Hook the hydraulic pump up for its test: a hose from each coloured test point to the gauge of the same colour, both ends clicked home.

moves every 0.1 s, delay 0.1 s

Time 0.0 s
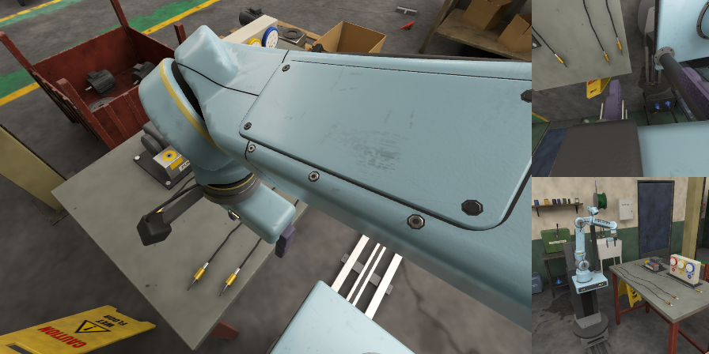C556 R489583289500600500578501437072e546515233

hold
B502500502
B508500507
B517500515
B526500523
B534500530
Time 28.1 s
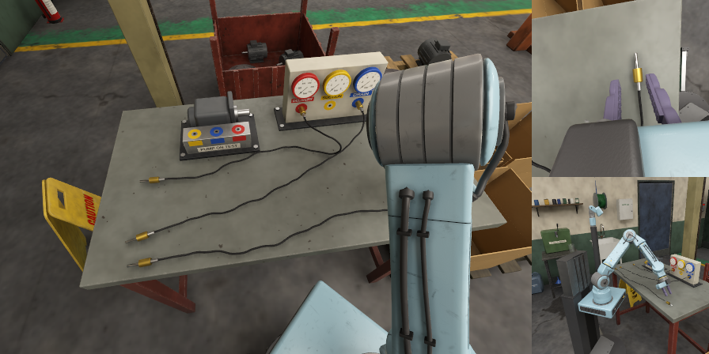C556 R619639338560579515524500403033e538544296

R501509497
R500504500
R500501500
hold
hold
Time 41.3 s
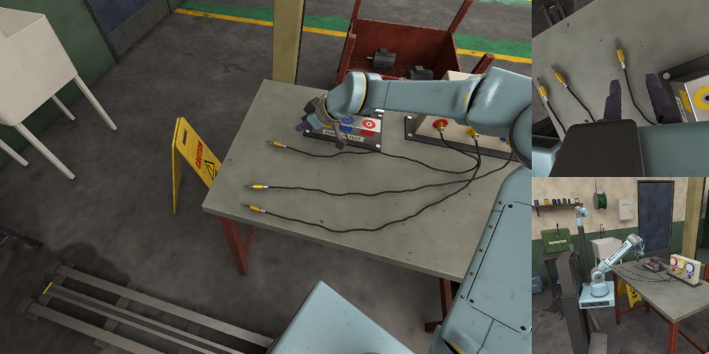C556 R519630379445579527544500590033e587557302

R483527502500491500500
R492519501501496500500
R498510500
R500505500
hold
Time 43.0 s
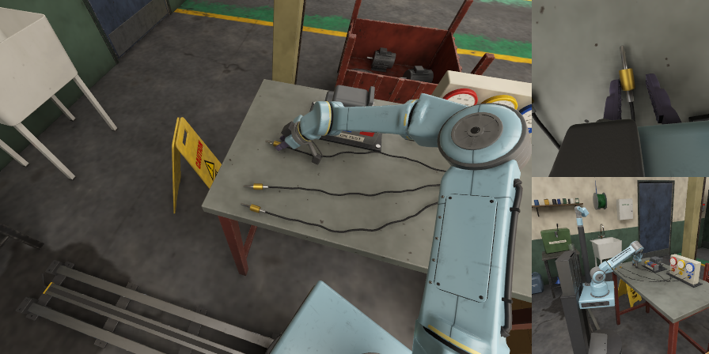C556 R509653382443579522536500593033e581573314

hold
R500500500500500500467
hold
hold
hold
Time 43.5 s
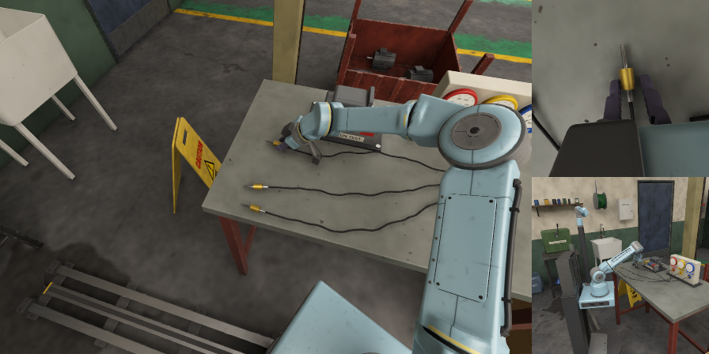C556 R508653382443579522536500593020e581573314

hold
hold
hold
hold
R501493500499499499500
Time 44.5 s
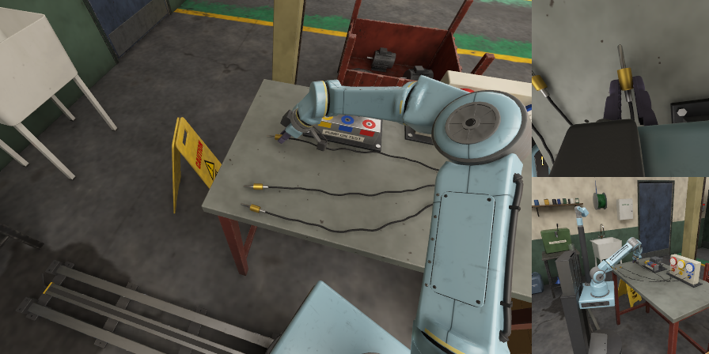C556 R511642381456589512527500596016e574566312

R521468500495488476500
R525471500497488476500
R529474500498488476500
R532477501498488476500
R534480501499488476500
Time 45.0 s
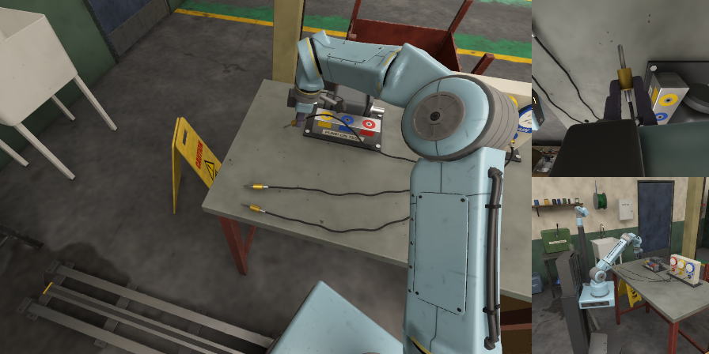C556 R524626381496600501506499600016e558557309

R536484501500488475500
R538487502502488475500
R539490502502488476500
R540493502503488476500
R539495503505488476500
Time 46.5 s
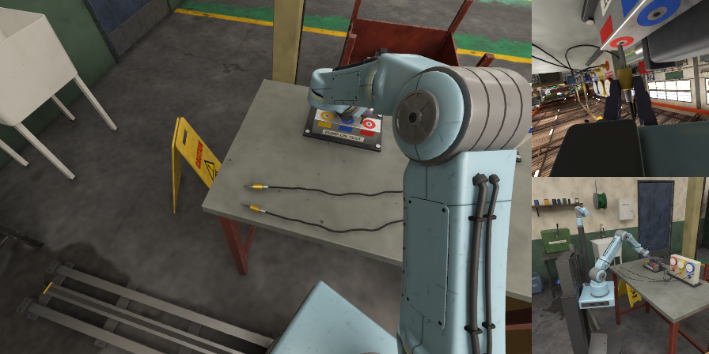C556 R571621386573561531460500592016e549548302

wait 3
R505500502
R510500505e508503503
R514501507
R515502507
R513504505
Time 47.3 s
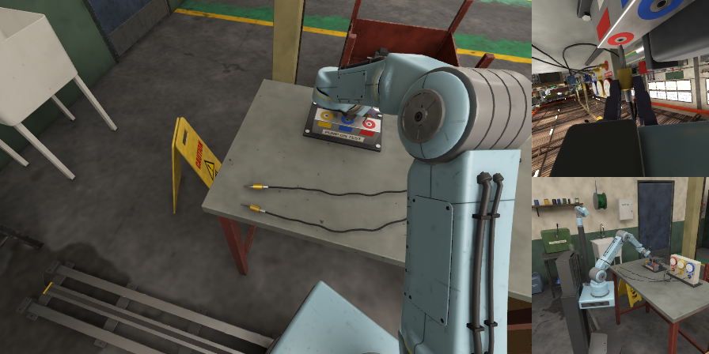C556 R575621388573561531461500592016e552549303

R511507504
R505510502
R502510501
R500509500
R500507500
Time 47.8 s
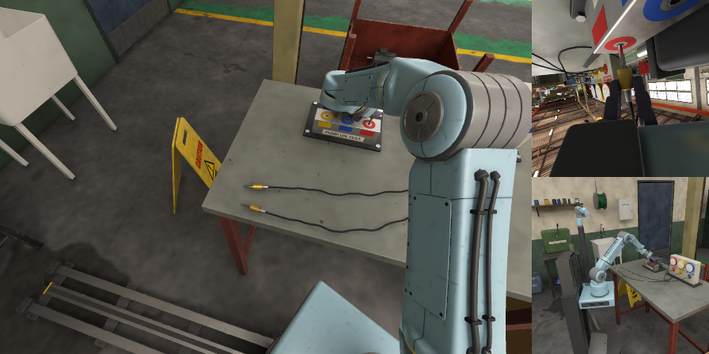C556 R580625390573561531461500592016e554552305

R500505500
hold
hold
R500505500
R501511500
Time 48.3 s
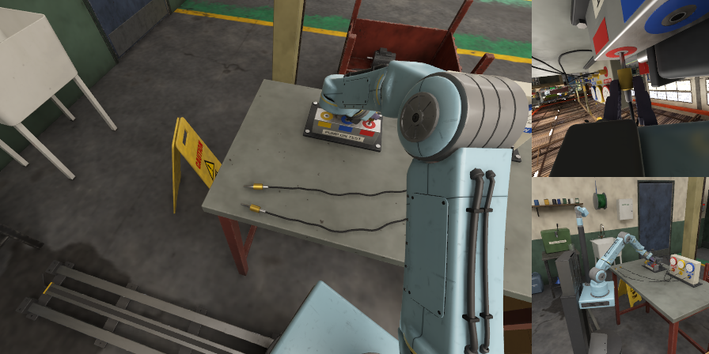C556 R579627390573561531460500592016e554553306

R501516500
R501518500
R501520500
R501520500
R501515500
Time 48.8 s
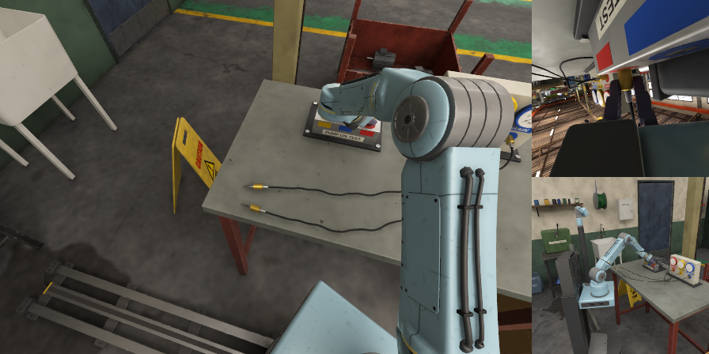C556 R580632390573560532461499592016e554555308

hold
R501515500
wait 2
R501517500
hold
R501517500
R501517500
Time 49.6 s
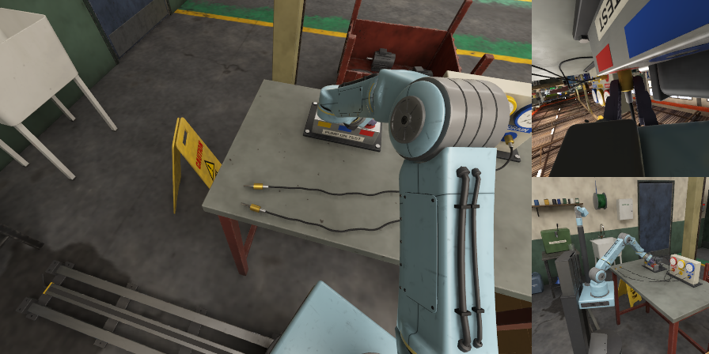C556 R580633391574559533461498592016e553556309

hold
hold
R501507500
R501500500
R501498500
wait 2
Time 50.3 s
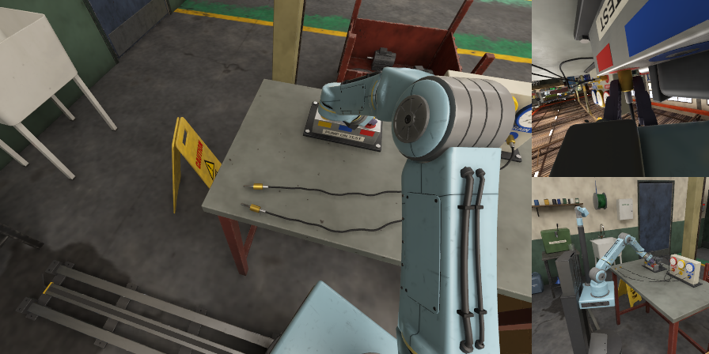C556 R580632390573561531460500592016e554555308

R500500500
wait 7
R500500500500500500510
R500500500500500500507
hold
hold
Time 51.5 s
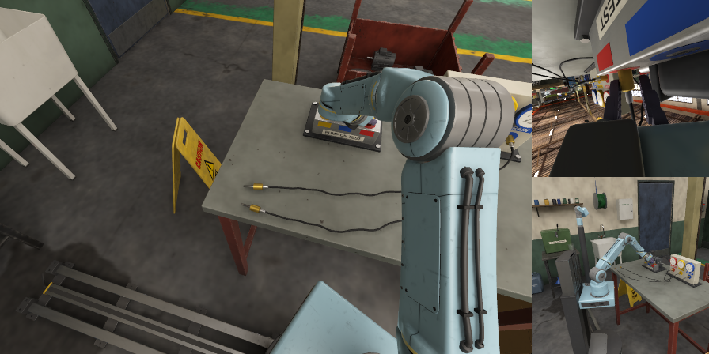C556 R580633390573561531460500592024e554555308

R499499499
R495494496
R489489492499501502500
R478483487497502508500
R468478482494504514500
R461480478492506519500
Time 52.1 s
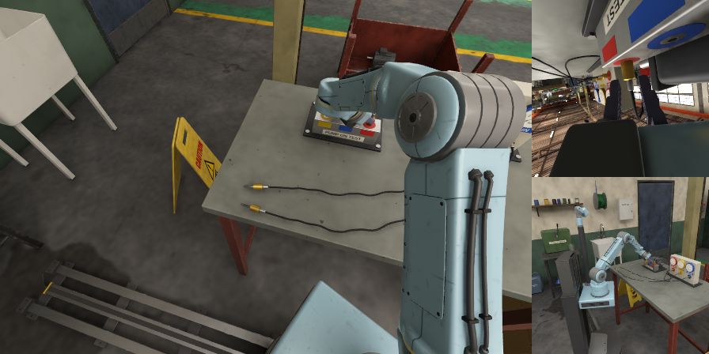C556 R574628386570565529462500592024e553551304

R456486477492507523500
R455492476492507524500
R454494474492507524509
R453498473493507525500
R454501474494507525500
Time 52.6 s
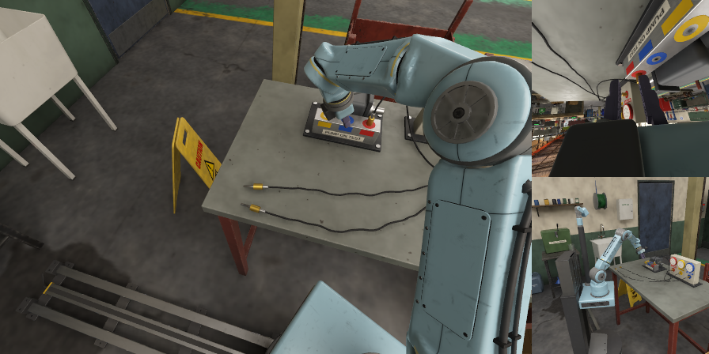C556 R551621374540591512473500596024e556543297

R454504474494508525500
R453506473494508525500e518498496
R454508473495507525500
R456510474496507525500
R455513474497508526500
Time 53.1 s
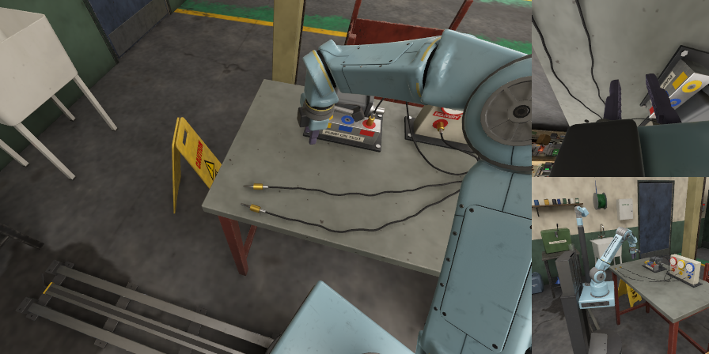C556 R526623360497600500485500599033e563541294

R456516474498508526500
R458519475498507526500
R460523476499507525500
R466527480499507522500
R473529483500505517500
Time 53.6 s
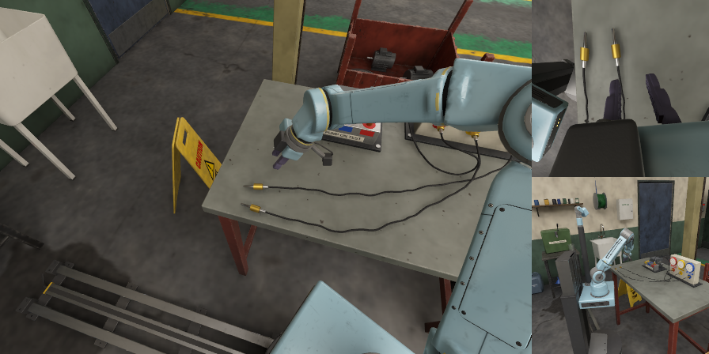C556 R503632346452588499498500600033e575545296

R484525490500503510500
R492518495
R497511498
hold
R501502500
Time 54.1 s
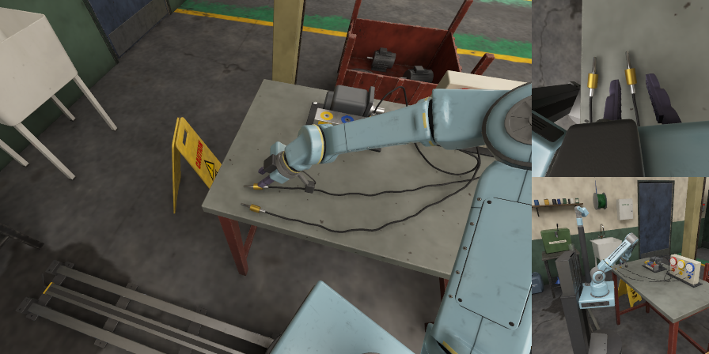C556 R495643341439579502503500600033e580554303

hold
hold
hold
hold
R499506501
R498512501500500501500
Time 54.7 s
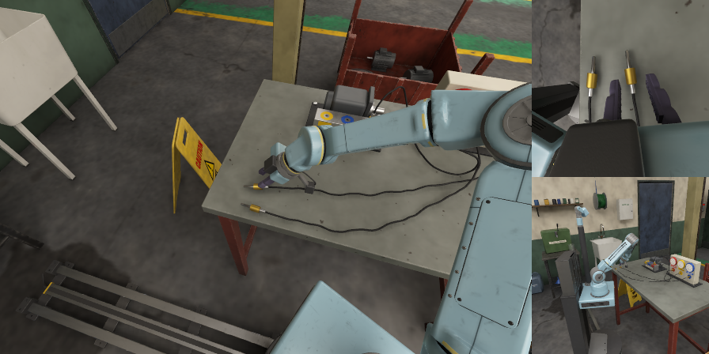C556 R495644341439579502503500600033e580555303

R498517502
R498518503
R498515503
R499511502
hold
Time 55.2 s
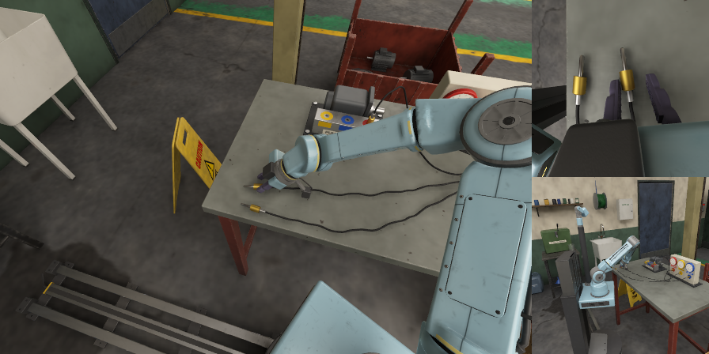C556 R494652342438579501503500600033e579561308

R500501500
R500500500500500500468
hold
hold
hold
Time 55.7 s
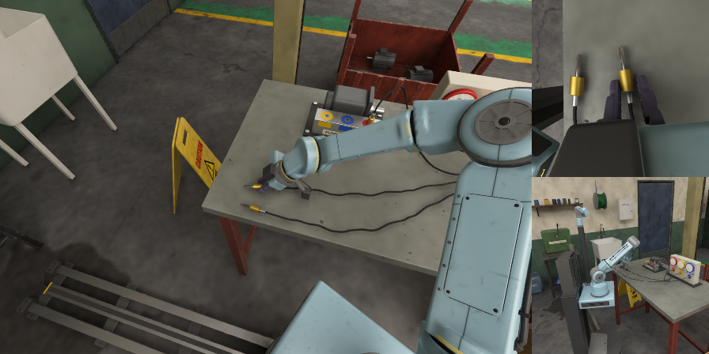C556 R494653342438579501503500600017e579562308

hold
hold
hold
hold
R501492500500500498500
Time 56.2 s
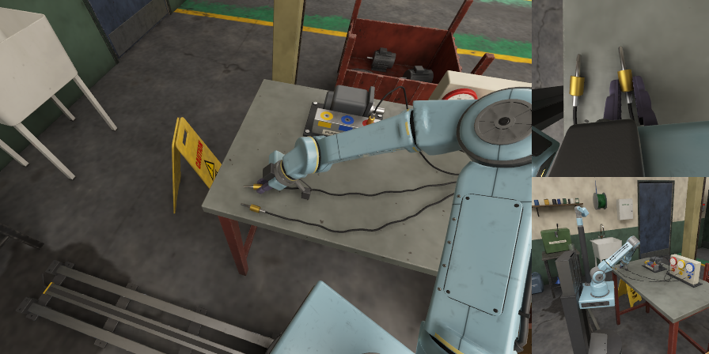C556 R494653342438579501503500600016e579562309

R502483501500499496500
R505471504500498488500
R510463509500497481500
R515459515500496476500
R522462521500495474500
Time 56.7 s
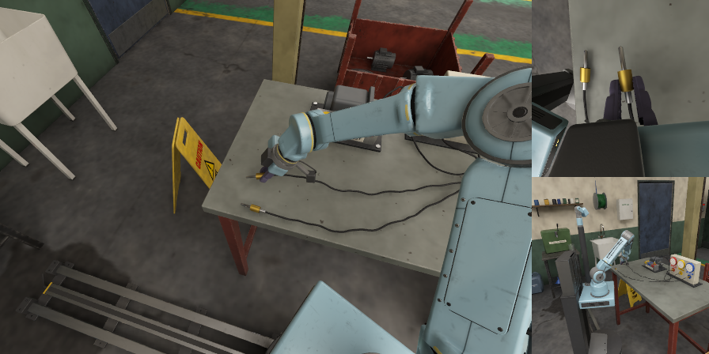C556 R497640345456590500499500600016e570549301

R528466526501495473500
R532470528502496472500
R535475531502496472500
R536480533502495472500
R538485534503495472500
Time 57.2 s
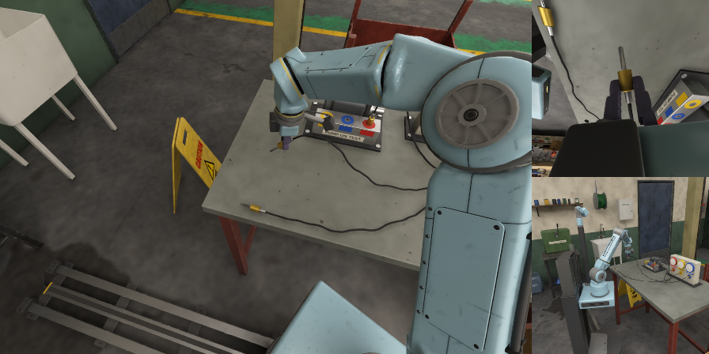C556 R511624358498600500492500600016e552541295

R539487535503495472500
R540491535504495472500
R541494535504495472500
R541497534505495472500
R541500533505495473500
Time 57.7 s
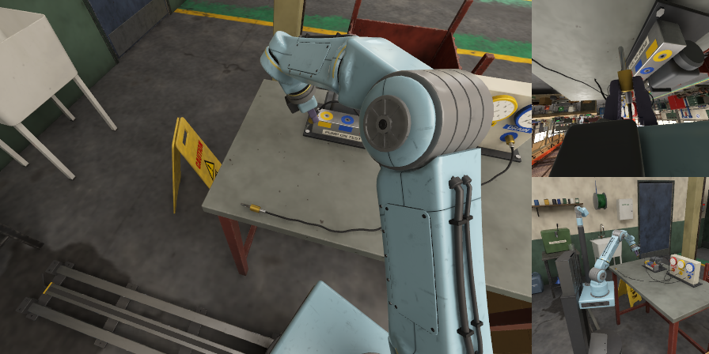C556 R534617378550586509483500599016e540548301

R541503530505496475500
R538506527505496478500
R530507520503497486500
R521507512501499494500
R512505506
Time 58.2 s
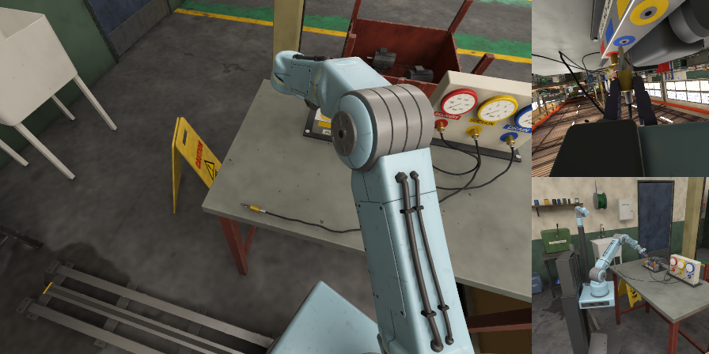C556 R553619391576562518477500597016e534558308

R505503502
hold
R501501500
hold
hold
hold
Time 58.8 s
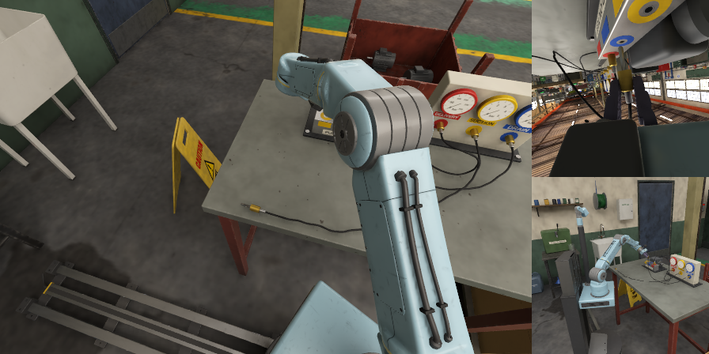C556 R555620392577562518477500597016e535560309

R506500501
R511500503
R516501504
R516503505
R515506504500499499500
R511509502
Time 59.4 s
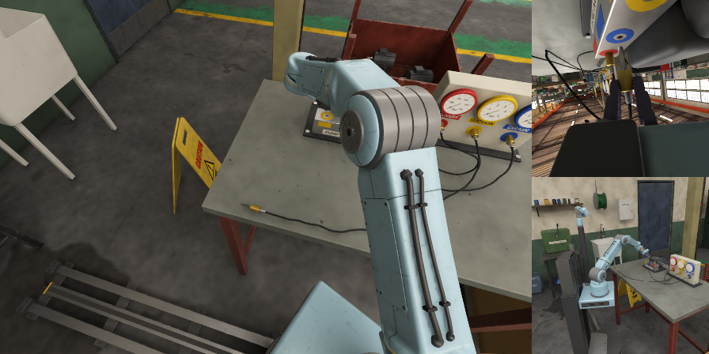C556 R561621394577562518477500597016e538560310

R505510501
R501510501
R500509500
R500508500
R500505500
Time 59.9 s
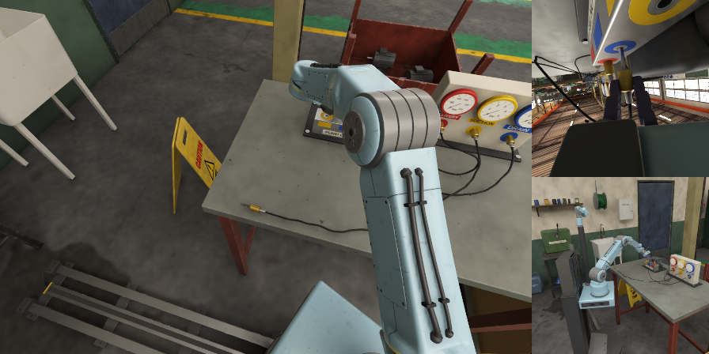C556 R564626394577561519476500597016e539562312

hold
hold
R500505500
R501511500
R501516500
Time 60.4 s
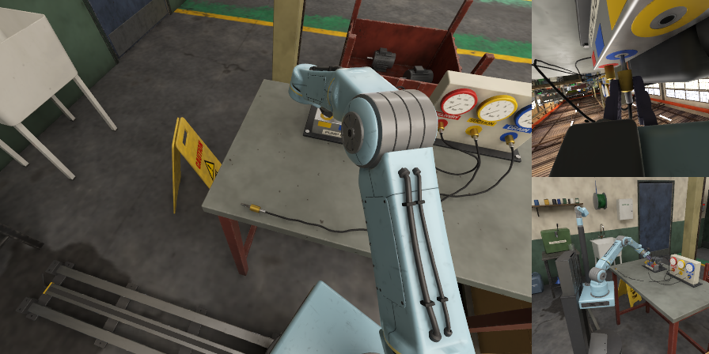C556 R564628394577561519476500597016e539563312

R501519500
R501520500
R501522500
R501516500
R501514500
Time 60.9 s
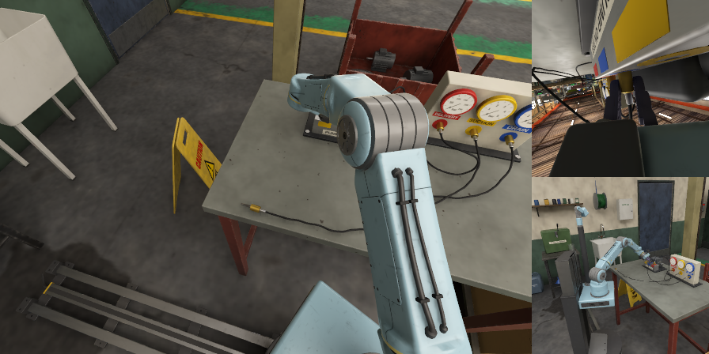C556 R564633395578560520476499597016e538566314

hold
hold
R501506500
R501499500
R501498500
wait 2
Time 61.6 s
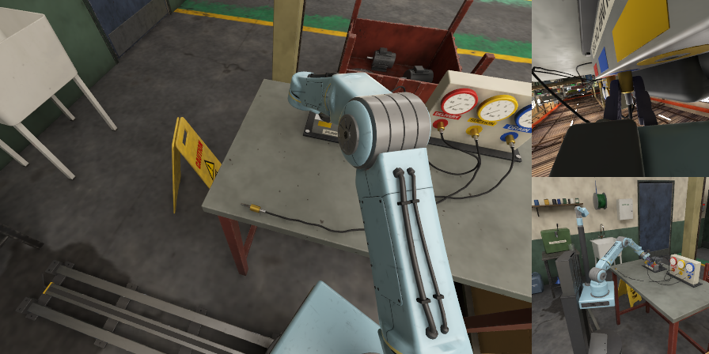C556 R564633394577561519476500597016e539565313

R500500500500500500500
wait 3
R500500500500500500510
R500500500500500500507
hold
R500500500
R498498499
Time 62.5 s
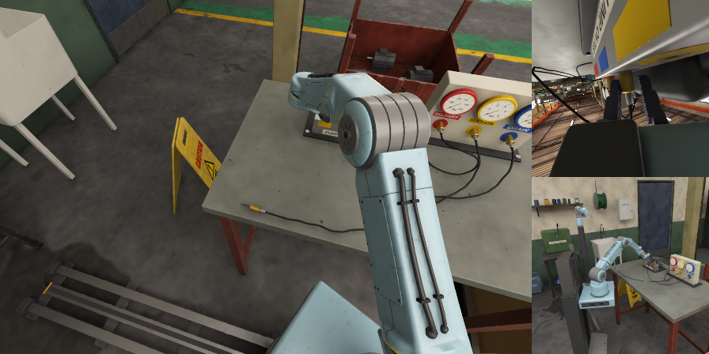C556 R564633394577561519476500597024e539565313

R494493497500501501500
R486487492499502504500
R474480486498504510500
R465478480497506517500
R460481473497508522500
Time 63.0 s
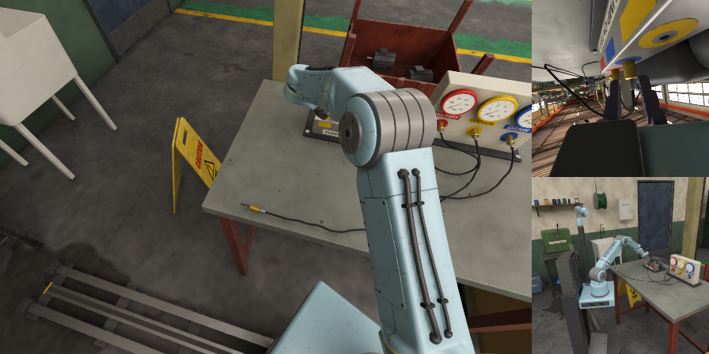C556 R558628391573566515479500598024e538561310

R461487468496509523500
R460492464497509525500
R460497462498510525509
R462499461498510525500
R461502460499510526500
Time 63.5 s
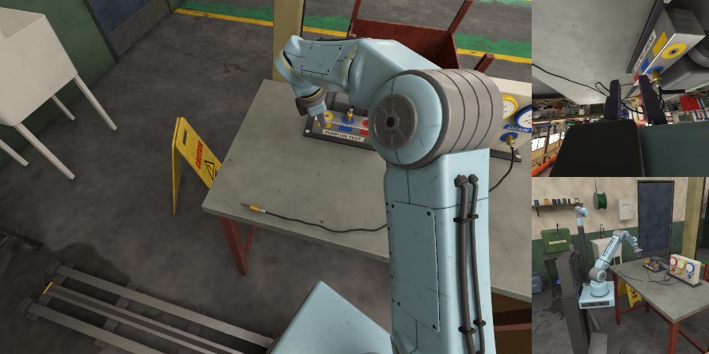C556 R538621376544590504493499600024e543547301

R463504460501509525500
R463506459501509525500
R463509459502510526500
R464511460503510526500
R465513460504510526500
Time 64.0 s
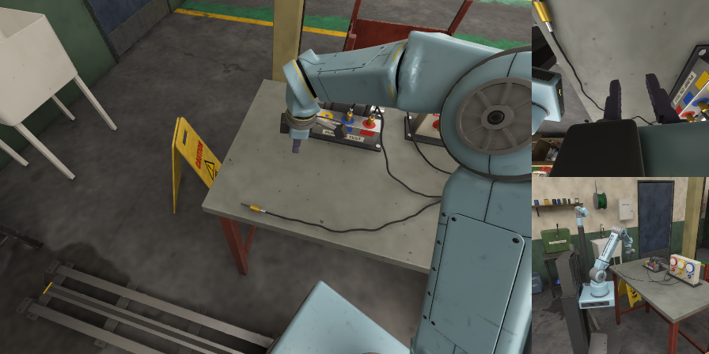C556 R516624352495600501512499599033e554536289

R466515461504510525500
R469518463505509523500
R471520466506509522500
R475525470506508520500
R479529474505506516500
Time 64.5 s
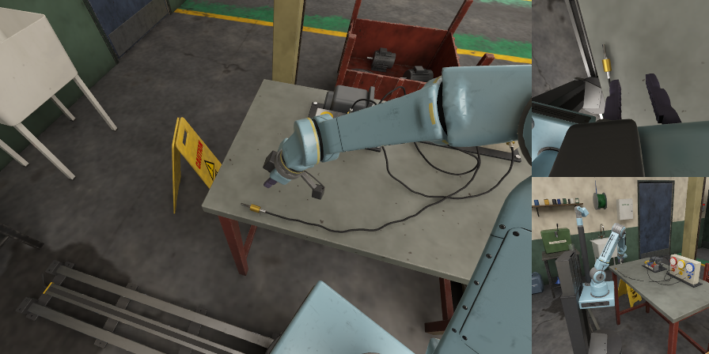C556 R498632332454588514528499596033e564532284

R486525483503504510500
R493519491
R498511497
R500506499
hold
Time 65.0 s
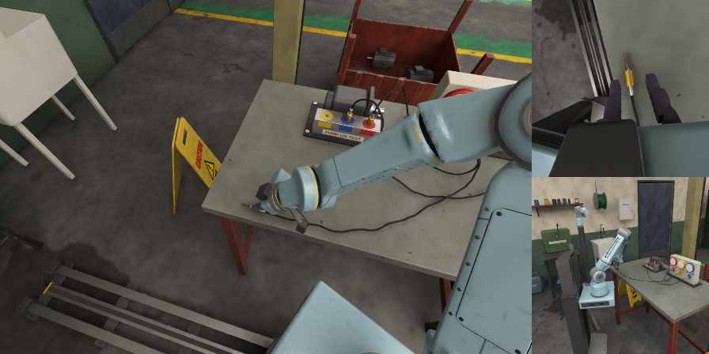C556 R492643324442579522535500594033e569541293

hold
hold
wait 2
R499506500
R499512500
R500516501
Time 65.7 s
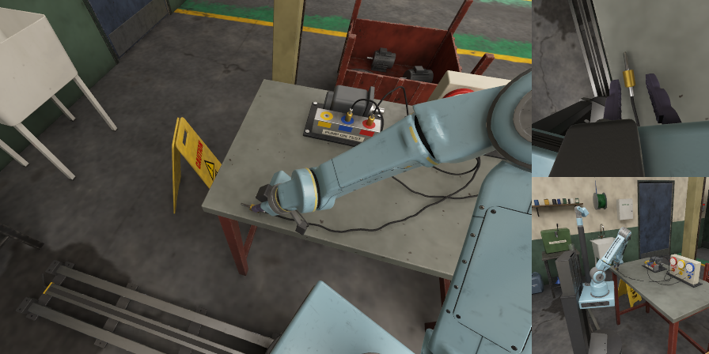C556 R492645324442579522534500594033e568542294

R500517501
R500515501
R500510501
R501505501
hold
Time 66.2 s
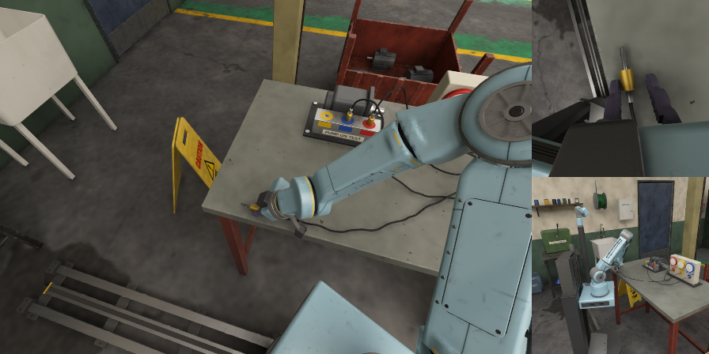C556 R492653325442579521534500594033e567547300

hold
R500500500500500500468
hold
hold
hold
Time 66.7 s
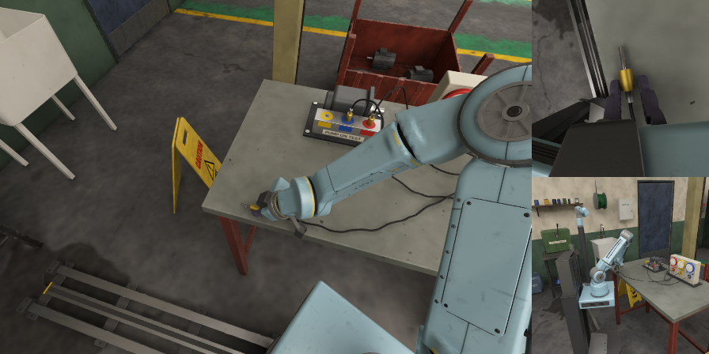C556 R492653325442579521534500594018e567547300

hold
hold
hold
hold
R500493500499500499500
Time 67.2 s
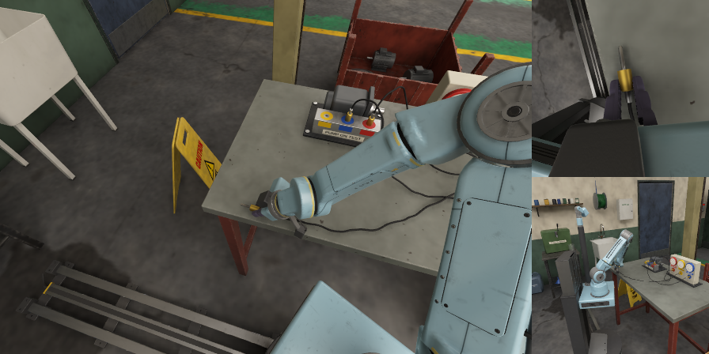C556 R492653325442579521534500594016e567547300

R501485501499499497500
R503474505497497491500
R505467510495494486500
R508464517495492482500
R512467522495492481500
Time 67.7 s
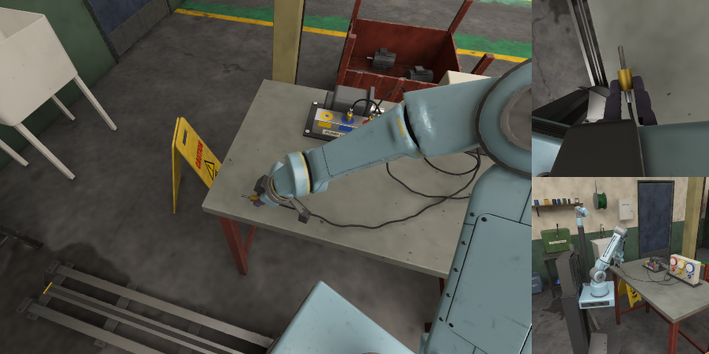C556 R493641328454588514529500596016e561537290

R515469527495492479500
R518472532495492477500
R521475537496492476500
R523480540497491476500
R524483542497491475500
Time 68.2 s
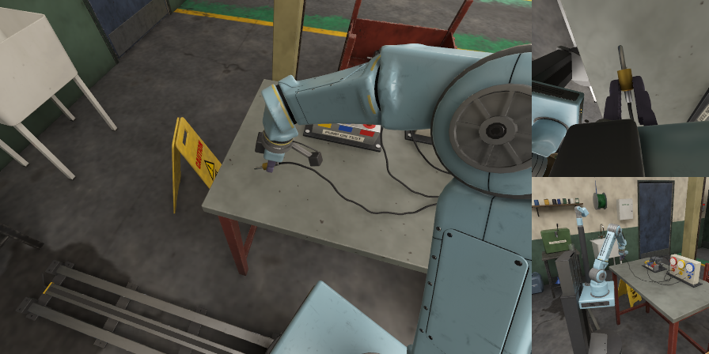C556 R503626344491600502514500599016e547533284

R524486543498491475500
R525489543499491475500
R527492544500490475500
R527495544500490475500
R527496544501491475500
